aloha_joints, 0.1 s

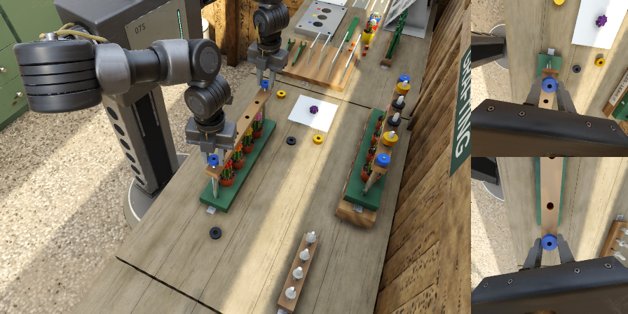R joints 122 24 -114 118 -68 21 -114, 461 -170 202, 1 0 -100, 89 45 1, 29. L joints 120 25 -105 133 -70 19 114, 392 162 200, 0 0 -100, 99 12 0, 28. Torso joints 710. Camera 818 -540 847, -38 49 -78, 79 61 0
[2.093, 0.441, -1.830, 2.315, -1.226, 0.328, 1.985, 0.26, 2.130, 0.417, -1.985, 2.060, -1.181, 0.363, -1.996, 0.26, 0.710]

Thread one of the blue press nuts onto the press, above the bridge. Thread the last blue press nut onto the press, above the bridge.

[2.094, 0.439, -1.829, 2.313, -1.228, 0.333, 1.984, 0.00, 2.125, 0.417, -1.988, 2.061, -1.180, 0.362, -1.996, 0.00, 0.709]
